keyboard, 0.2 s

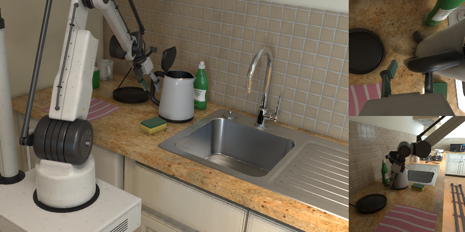R -61 634 1752, 36 89 28, 83 -17 -53, 56. Base. Camera 1652, 2 40 92, 100 -6 0

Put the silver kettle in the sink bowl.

> d3 f5 w3 x10
